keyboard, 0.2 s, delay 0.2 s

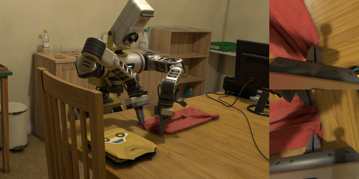R 77 534 1448, 31 90 -31, -71 0 -71, 3. L 161 536 1355, -5 100 0, 6 0 -100, 4. Base. Camera 1302, 2 25 97, 100 -8 0

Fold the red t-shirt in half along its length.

R> w1 z3 L> w2 z2
